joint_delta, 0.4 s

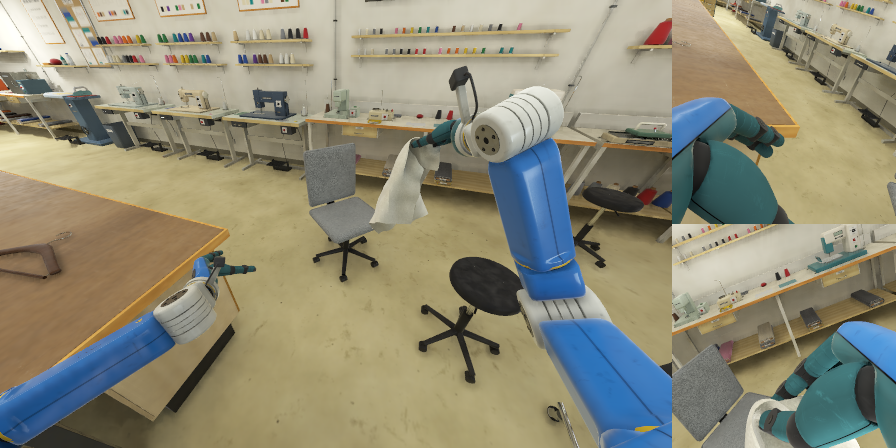R joints 53 36 -4 116 25 -97 100, 649 -184 1252, 65 59 -48, 67 -74 0, 0, tips 17 41 123, 17 56 125, 6 45 63. L joints 11 61 -26 133 -3 -75 143, 562 273 969, 78 -38 -50, -44 -90 0, 96, tips 15 12 123, 21 -106 124, 4 -106 125. Torso joints 597. Base. Head 0 36. Camera 140 1 1403, 81 0 -59, 0 -100 0

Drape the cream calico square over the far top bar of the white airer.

R501500499501500499501500t500512496i502485494m500500500 L499501501500500501501500 B628480543
